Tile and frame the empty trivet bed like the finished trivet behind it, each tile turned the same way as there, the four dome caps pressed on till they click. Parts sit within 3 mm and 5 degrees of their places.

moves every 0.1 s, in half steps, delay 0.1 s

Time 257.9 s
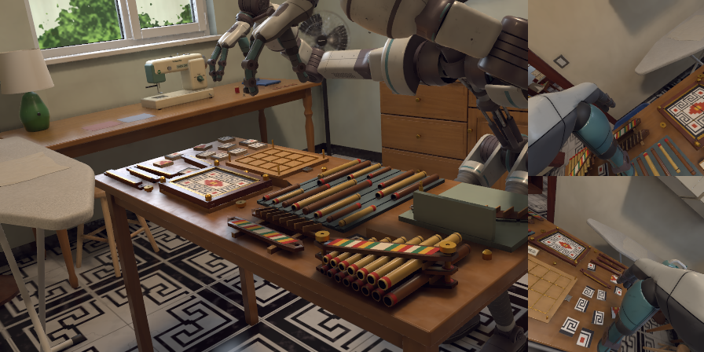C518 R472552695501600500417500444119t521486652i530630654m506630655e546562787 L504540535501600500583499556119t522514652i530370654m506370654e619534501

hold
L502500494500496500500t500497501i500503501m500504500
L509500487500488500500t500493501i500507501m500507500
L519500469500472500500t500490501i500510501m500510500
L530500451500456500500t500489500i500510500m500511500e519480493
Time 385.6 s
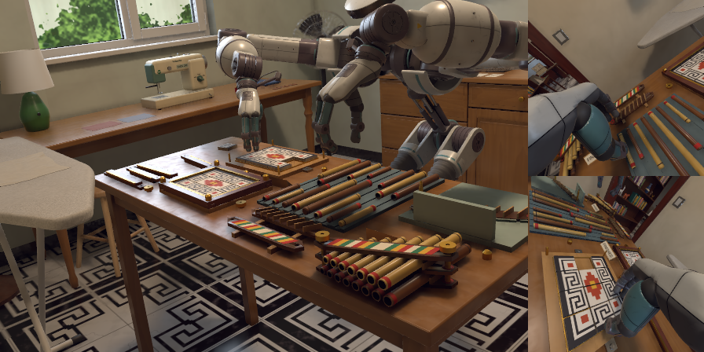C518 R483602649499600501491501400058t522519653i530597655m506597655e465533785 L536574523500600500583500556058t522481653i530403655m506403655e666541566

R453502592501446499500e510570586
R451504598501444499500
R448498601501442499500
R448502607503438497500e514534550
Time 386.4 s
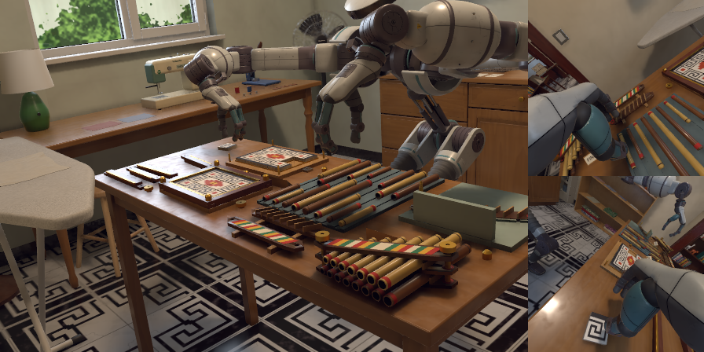C518 R462603690500600499569499427058t522519653i530597655m506597655e470551813 L536574523500600500583500556058t522481653i530403655m506403655e666541566

R482516535503478500500e500506500
R493516517503490500500
hold
hold
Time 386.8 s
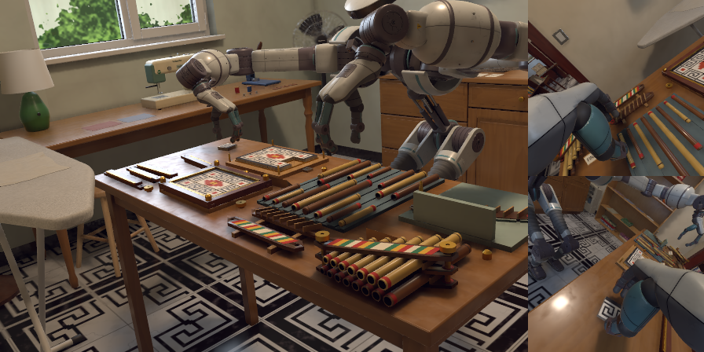C518 R458606697500600500578500438057t522519653i530597655m506597655e471554815 L536574523500600500583500556058t522481653i530403655m506403655e666541566

hold
R500508500500502500500
R501518499500506500500
R501526501
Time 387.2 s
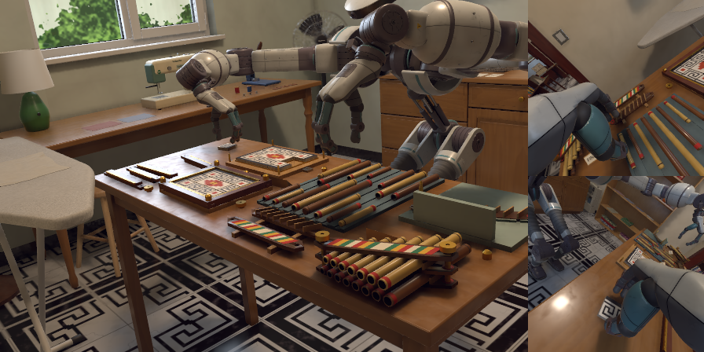C518 R458607697500600500578500437057t522519653i530597655m506597655e471554815 L536574523500600500583500556058t522481653i530403655m506403655e666541566

R501528501
R500526500
R500516500
R500508500500502500500
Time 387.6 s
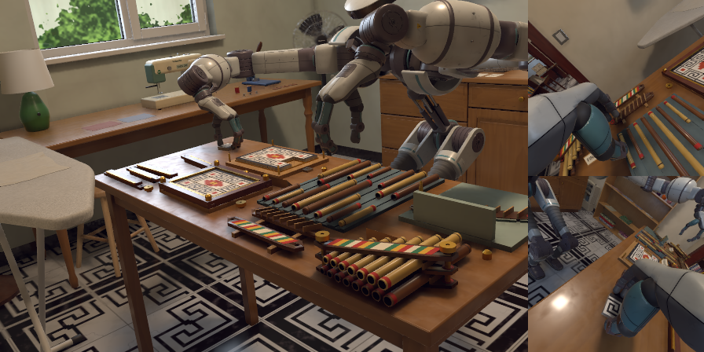C518 R458612697500600500577500436057t522519653i530597655m506597655e471556815 L536574523500600500583500556058t522481653i530403655m506403655e666541566

R500502500
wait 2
Rt500502500i500498500m500498500
R500502500501500501500t500505500i500495500m500495500
Rt500508500i500491500m500491500
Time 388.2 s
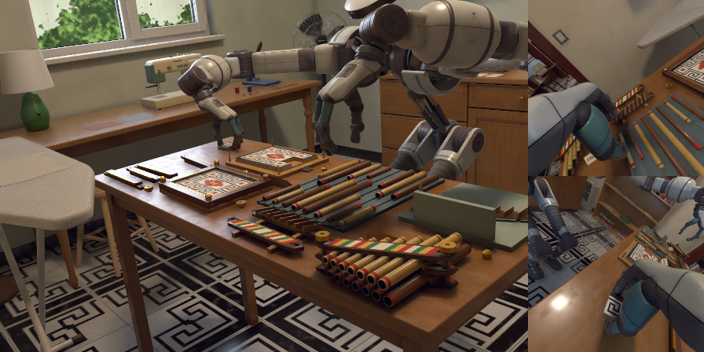C518 R458612697500600500576500435057t522519653i530597655m506596655e471556816 L536574523500600500583500556058t522481653i530403655m506403655e666541566

Rt500510500i500489500m500494500
Rt500499500i500495500m500499500
Rt500501499i500499499m500499499
Rt500506499i500497499m500497499
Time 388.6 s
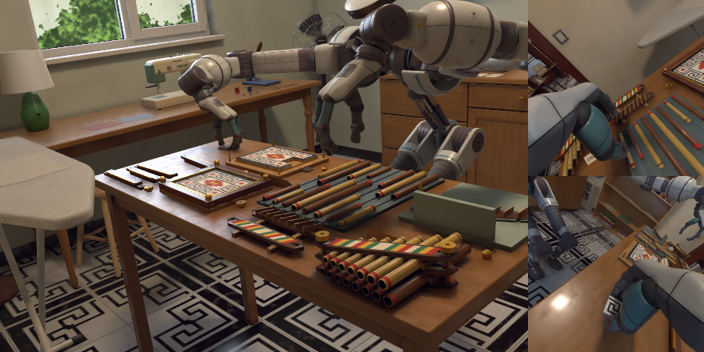C518 R458612697500600500576500435047t522523654i530591655m506591655e471556815 L536574523500600500583500556058t522481653i530403655m506403655e666541566

Rt501511498i500495499m500496499
R499500501t500511498i500494499
R500490500i500493499m500495499
R502474494t500510499e498484496
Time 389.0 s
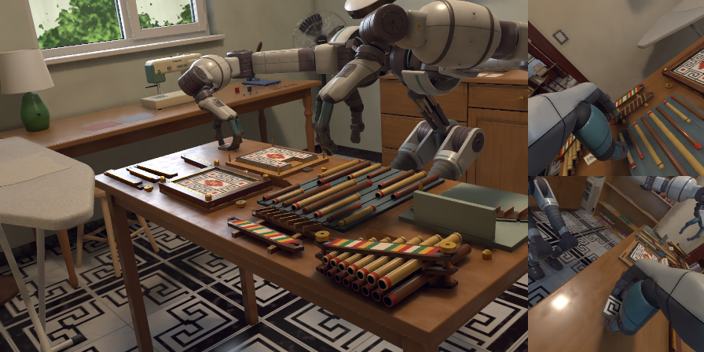C518 R458612697500600501576500435046t522525653i530591654m506591654e471556815 L536574523500600500583500556058t522481653i530403655m506403655e666541566

R517456475e493478483
R534448453500502500500e488480471
R552460426500504500500e483482456
R562476408500504500500e479482439
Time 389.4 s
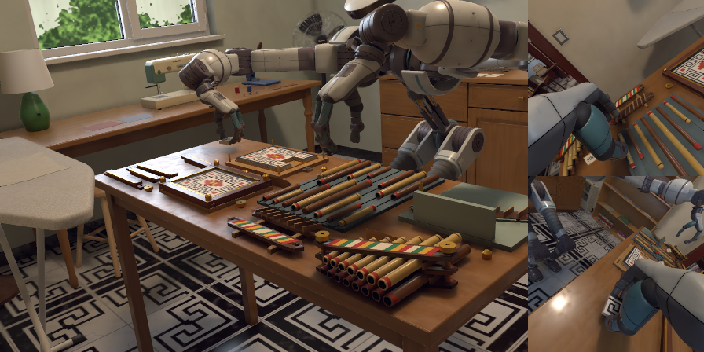C518 R462605692500600501576500435045t522524653i530590654m506590654e470553812 L536573523500600500583500556058t522481653i530403655m506403655e666541566

R568490400500504500500e477486426
R570496399499506499500e480488426
R570500399497506500500e481494422
R570498399497506500500e484492416
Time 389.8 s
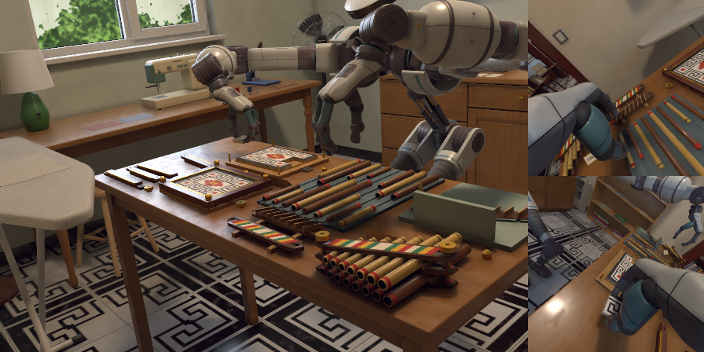C518 R476602672500600501573501432045t522524653i530590654m506590654e465549797 L536574523500600500583500556058t522481653i530403655m506403655e666541566

R572502398499506499500e486492410
R570500397497506500500e490488409
R570500399497506500500e494486404
R570500399e498486402
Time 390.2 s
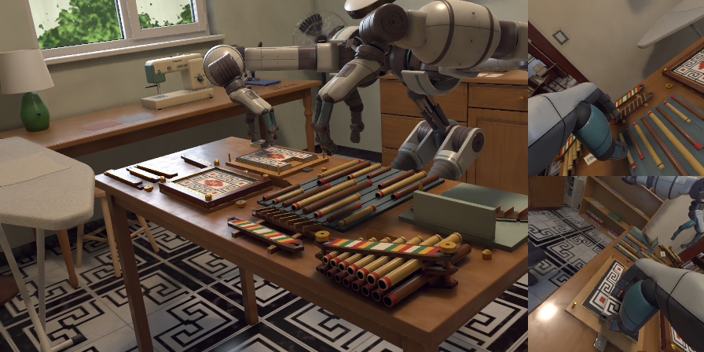C518 R493602648500600501570501429045t522524653i530590654m506590654e463546773 L536574523500600500583500556058t522481653i530403655m506403655e666541566

R570500399497504500500e502486401
R569500401497506500500e507488402
R562502408499506501500e510492407
R555504420499504501500e512492420
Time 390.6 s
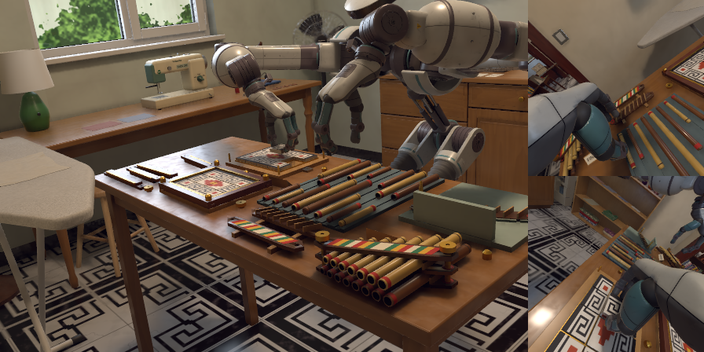C518 R507601630500600501568501427045t522524653i530590654m506590654e464544757 L536574523500600500583500556058t522481653i530403655m506403655e666541566

R538506445497504500500e511496443
R522506466e507500468
R508506485e502502489
hold
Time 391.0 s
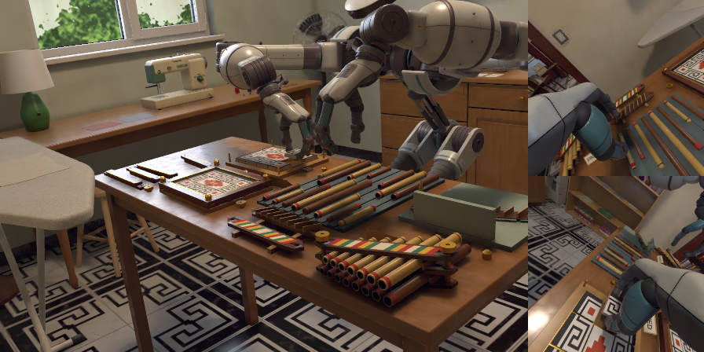C518 R516603618500600501566501425045t522524653i530590654m506590654e466542743 L536574523500600500583500556058t522481653i530403655m506403655e666541566

hold
hold
R500504500
R500508500
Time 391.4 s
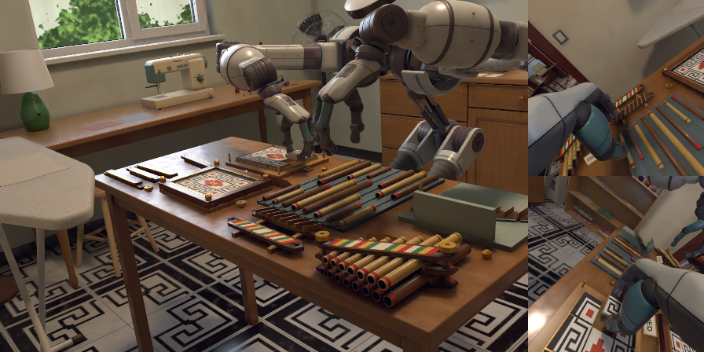C518 R516603617500600500566500425045t522524653i530590654m506590654e466543743 L536574523500600500583500556058t522481653i530403655m506403655e666541566

R499514501
R499518501500502500500
R500520500
R500516500
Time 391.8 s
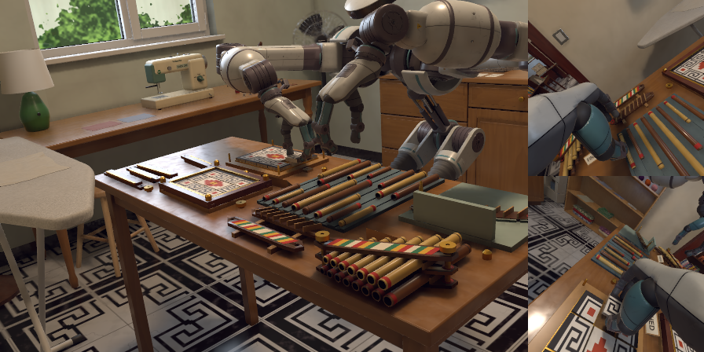C518 R516606617500600500565500424045t522524653i530590654m506590654e466544743 L536574523500600500583500556058t522481653i530403655m506403655e666541566

R500510500
R500506500
hold
hold
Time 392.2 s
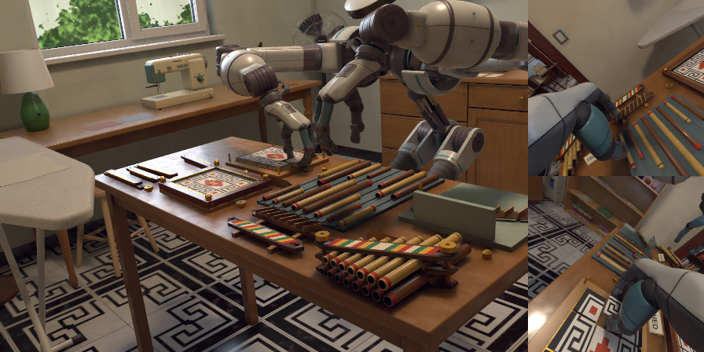C518 R516608617500600500565500424045t522524653i530590654m506590654e466546743 L536574523500600500583500556058t522481653i530403655m506403655e666541566

hold
Rt500505500i500497500m500498500
Rt499500500i500499500m500499500
Rt500499500i500501500m500501500
R499502499
Rt500499500i500501500m500502500
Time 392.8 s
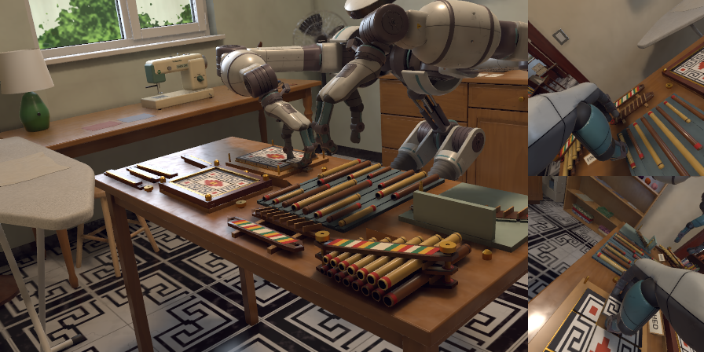C518 R516608617500600500565500424048t521522654i530591655m506591655e466546743 L536574523500600500583500556058t522481653i530403655m506403655e666541566

Ri500502500
R500500500501500501500t500497500i500504500m500504500
R501498499507500504500i500503500
R503494497513500509500i500502500e510466474
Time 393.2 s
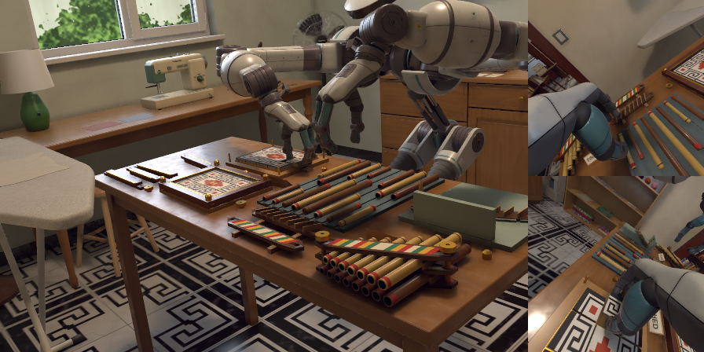C518 R516609617500600500565501424051t521521654i530593655m506593655e466546743 L536574523500600500583500556058t522481653i530403655m506403655e666541566

R504490498515500513500t500500499
R503490500515500513500t500501500i500501500
R493494507512500508500
R487498515
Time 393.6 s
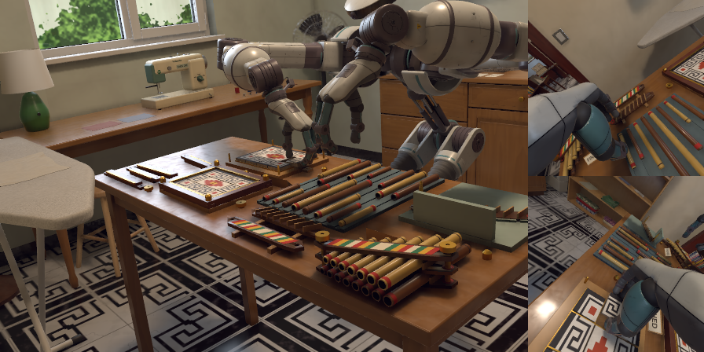C518 R516607617492599510564513425055t521520653i530595655m506595655e469538737 L536574523500600500583500556058t522481653i530403655m506403655e666541566

R483500519e496494520
R483500522
R488500516
R494500510
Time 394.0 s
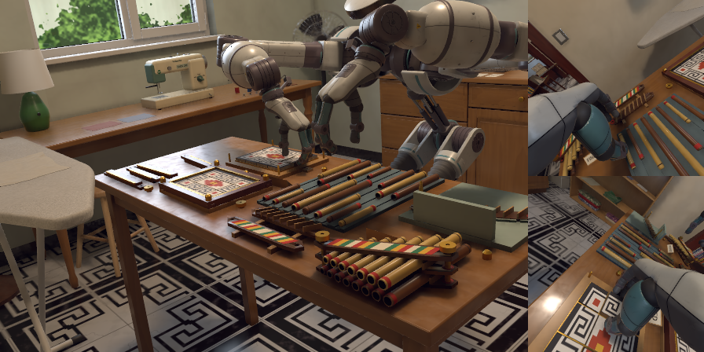C518 R513607621490599512564516425055t521520654i530596655m506596655e468537739 L535574523500600500583500556058t522481653i530403655m506403655e666541566

R497500503
hold
R503502497
R508500491
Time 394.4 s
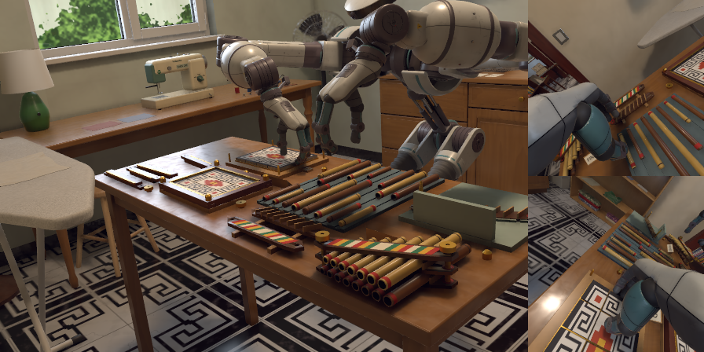C518 R512607622491599512564516425056t521520654i530597655m506597655e468537741 L536574523500600500583500556058t522481653i530403655m506403655e666541566

R508500491i500499500
hold
hold
hold
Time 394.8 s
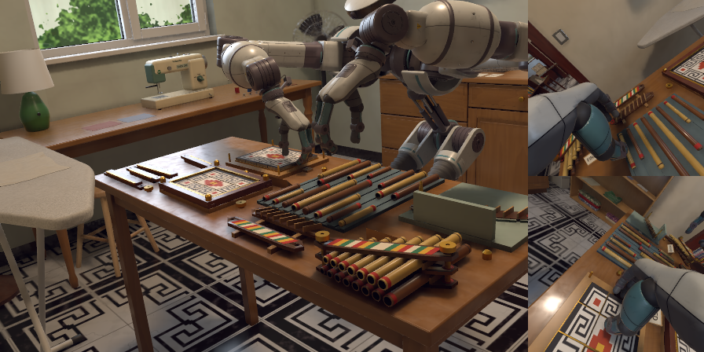C518 R513607621490599513564516425055t521520654i530596655m506596655e468537739 L536574523500600500583500556058t522481653i530403655m506403655e666541566

hold
R497488500
R489474501500504500500
R459464504497514500500e499478523
